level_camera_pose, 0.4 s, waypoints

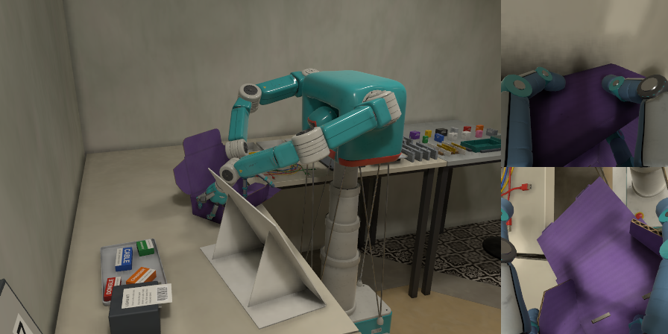R 11 660 1660, 32 80 51, -45 60 -66, 126, tips 0 -82 118, 82 0 117, 0 90 114, -82 0 117. L -157 681 1456, -44 82 37, -90 -37 -23, 55, tips 0 31 121, 33 0 120, 0 -38 123, -28 0 121. Base. Camera 1538, 0 34 94, 100 1 0
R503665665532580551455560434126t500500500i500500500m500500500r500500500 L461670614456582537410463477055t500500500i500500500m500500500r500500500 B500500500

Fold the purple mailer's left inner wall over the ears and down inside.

R503667666534577554457563436126m500504490 L461671616457580541410463477040t500469484i468509487m497535481r537508476
